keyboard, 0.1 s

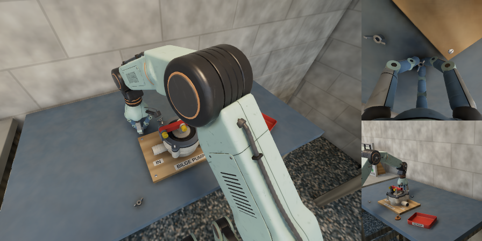R -169 530 450, 0 100 0, -77 0 -64, 11, tips 0 -14 147, 10 6 146, -12 7 146. Base. Camera 546, 0 73 68, 100 0 0

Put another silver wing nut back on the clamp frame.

> d2 r9 s1 e2 x11
